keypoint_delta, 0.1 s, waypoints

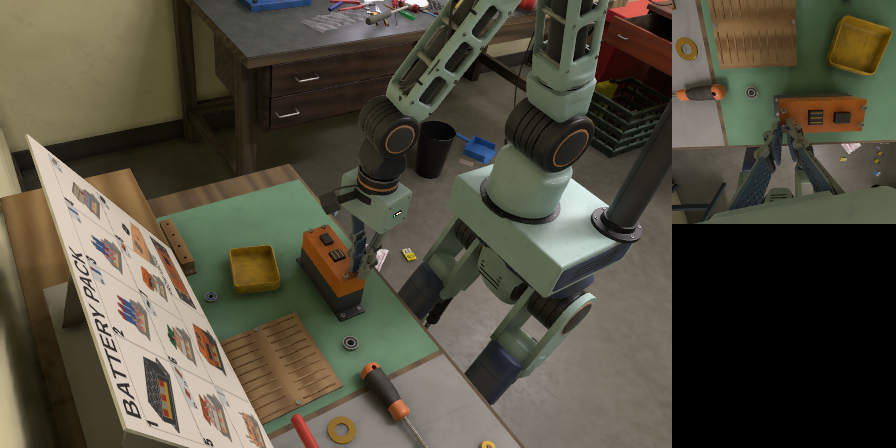R 116 683 656, 0 100 0, -69 0 72, 10. Base. Camera 795, 7 67 74, 99 -11 0

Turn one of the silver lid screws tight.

R501502500503499497496499503 B500500500
